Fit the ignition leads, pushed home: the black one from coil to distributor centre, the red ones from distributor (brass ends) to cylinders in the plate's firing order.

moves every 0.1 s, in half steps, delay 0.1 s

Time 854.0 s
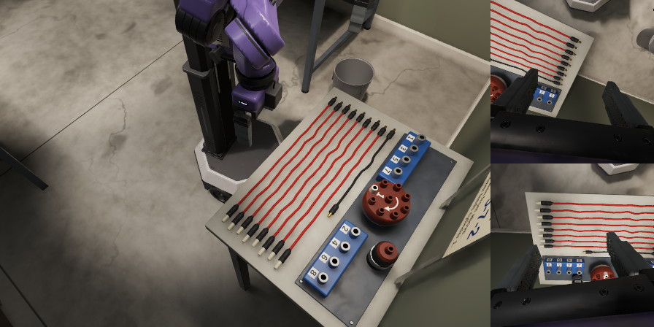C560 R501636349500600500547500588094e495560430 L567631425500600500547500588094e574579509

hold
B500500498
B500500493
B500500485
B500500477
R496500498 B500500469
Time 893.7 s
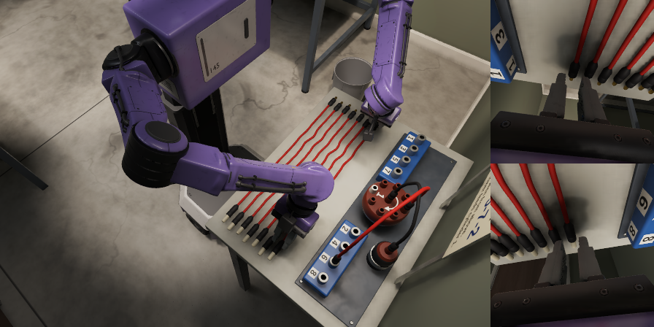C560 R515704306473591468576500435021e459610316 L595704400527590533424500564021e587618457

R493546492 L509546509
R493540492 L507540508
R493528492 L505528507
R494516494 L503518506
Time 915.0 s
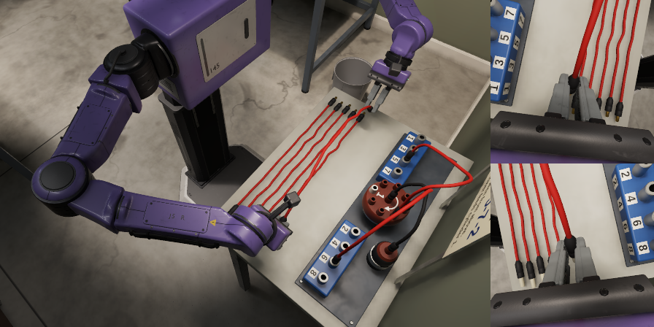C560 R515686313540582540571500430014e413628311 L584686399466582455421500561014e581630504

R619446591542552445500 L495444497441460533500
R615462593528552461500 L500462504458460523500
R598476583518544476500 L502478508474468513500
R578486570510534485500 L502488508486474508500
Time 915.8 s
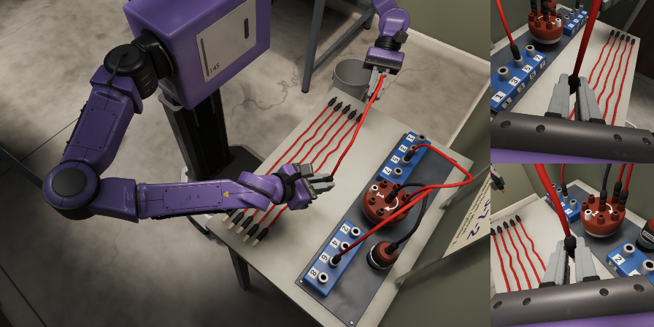C560 R545675335583547531535500406014e418630310 L582674399472546416405500532014e569628521

R539500544502514496500 L502496508497488501500
R538500539502514496500 L502498505497488501500
R539500533502516496500 L500498504497490501500
R540498531502516496500 L500498504498490499500
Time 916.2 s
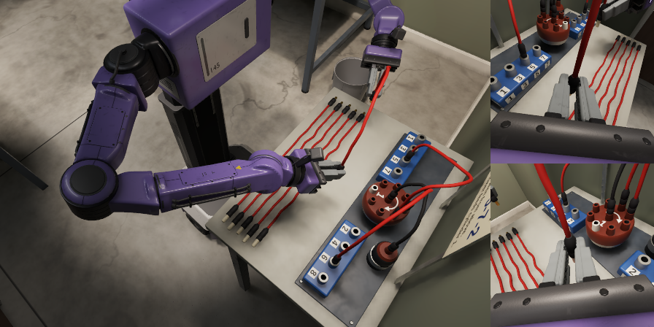C560 R552675343586545524527500404014e426629308 L583674400478544413403500525014e566627523

R544500536499518497500 L503496506500488500500
R569504556499524497500 L506496510499482502500
R598508579499534497500 L506496515497476501500
R626512599500540496500 L506496519497472501500
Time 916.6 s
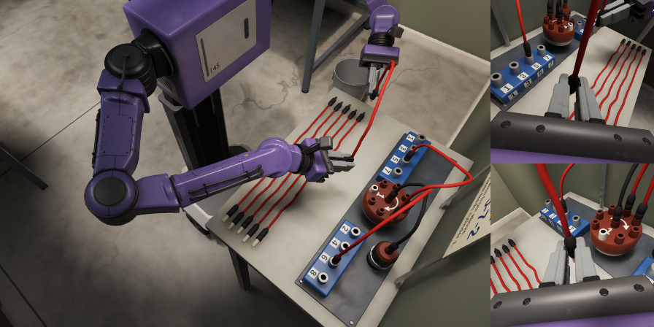C560 R560676349588544516518500402014e434639309 L583673401484543411402500518014e564627525

R640516607500542496500 L508496523498470499500
R647520601500540496500 L510496524500472500500e470474522
R649524591499536497500 L508496523500476500500e473476515
R643528567501528498500 L504496518500482500500e480476512
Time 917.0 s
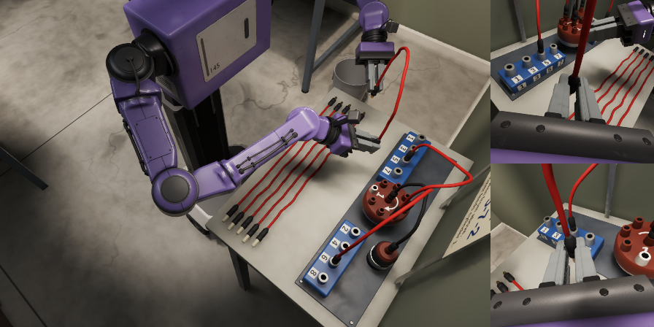C560 R581678364590543497496500400014e461652319 L585673404498543410400500502014e559624529

R632528543500520500500 L501496514500486500500
R613526519 L501496510
R591526504 L499498506
R565522497498502499500 L498498504
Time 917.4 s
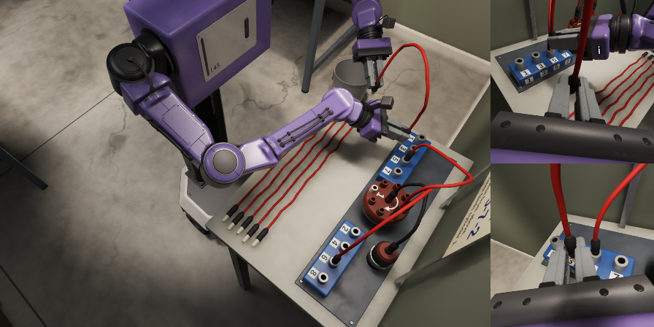C560 R603683372589542485483501401014e482655337 L585672407506543410400500493014e556621531

R544516495
R525510496
hold
hold
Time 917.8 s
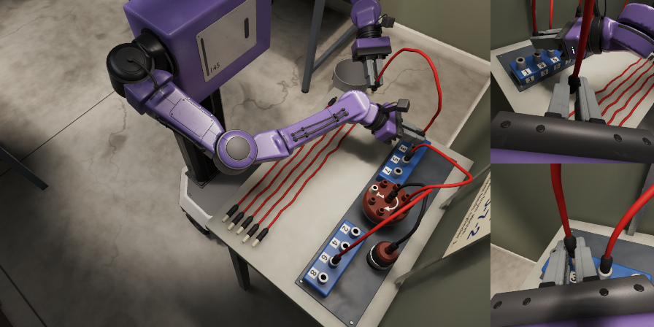C560 R612686371589542484482500402014e488655344 L585672407507543410400500492014e555621532

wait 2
R499502497
R500504496
R500506496
R499508497
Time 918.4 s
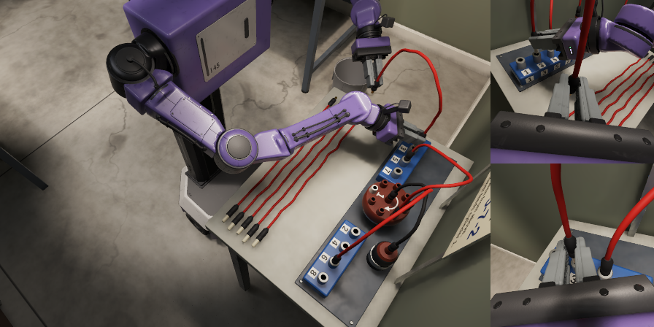C560 R613686371589542484482500402014e488655345 L585672407507543410400500492014e555621532

R500516500
R499524502
R499526502
R498528499
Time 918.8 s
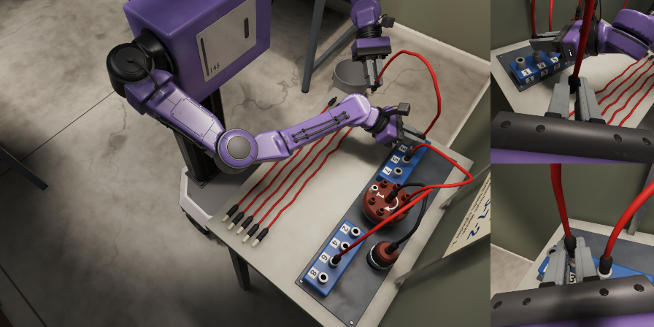C560 R613688371589542484482500402014e488656345 L585672407507543410400500492014e555621532

R499536497502502505500
R501550494503502511500
R503558490503502515500
R503558490503502515500
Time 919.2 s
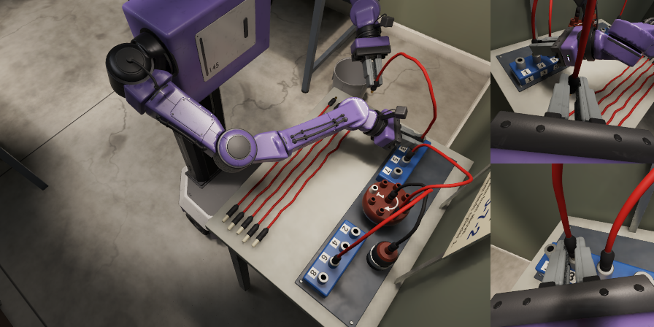C560 R613692371590541483482500402014e488658347 L585672407507543410400500492014e555621532

R503558490
R503552490
R500520496501502507500
R498498499499500502500e493504492
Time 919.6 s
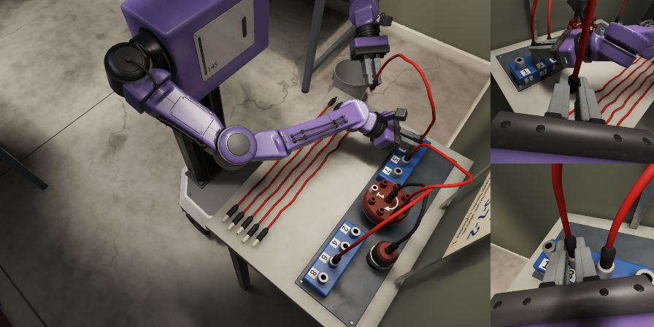C560 R613693371589542484482500402014e488658348 L584672408507542410400500492014e555621532

R497492501500500500500
hold
hold
hold
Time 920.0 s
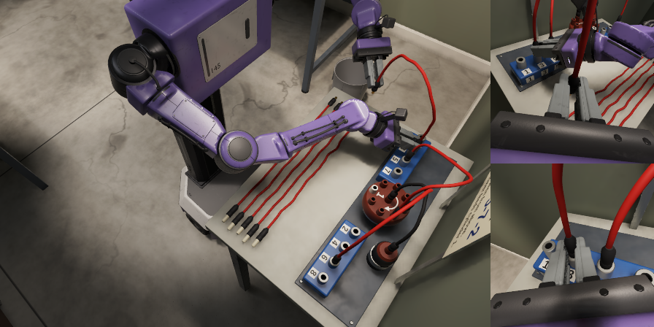C560 R613693371589542484482500402014e487659347 L586672407507543410400500492014e555621532

hold
hold
R498498499
hold
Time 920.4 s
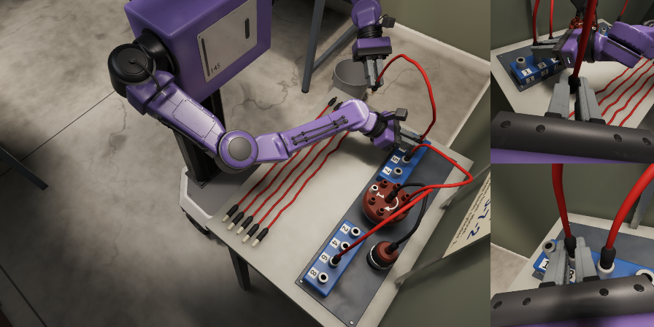C560 R613693371589543484482500402014e487659347 L586672407507543410400500492014e555621532

hold
hold
R498498499500500500510
R498498499500500500507
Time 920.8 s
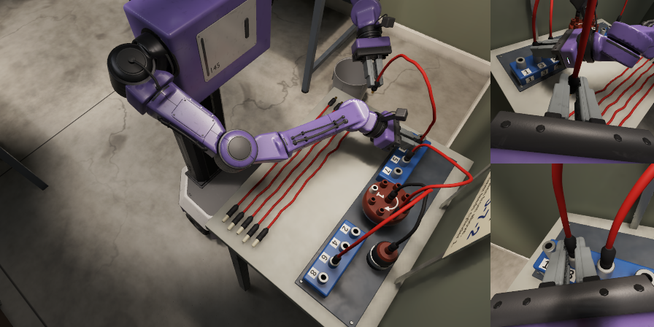C560 R613693371589543484482500402014e488659347 L585672407507543410400500492014e555621532

hold
hold
L500500500
Le496514503
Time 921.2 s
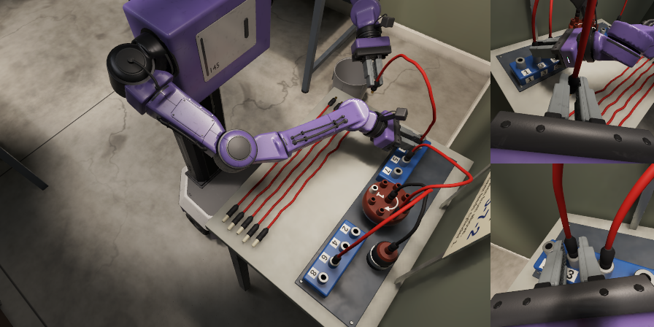C560 R613693371589542484482500402021e488659347 L585672407507543410400500492014e555621532

Le493520508
Le492532507
Le492534507
R499502502e500504500 Le489536508
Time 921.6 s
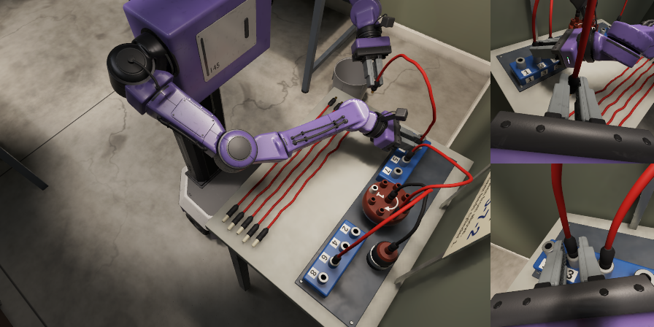C560 R613693371589543484482500402021e488659347 L585672407507542410400500492014e554623532

R500500500 Le488536505
Le488538505
Le487540507
Le485544506
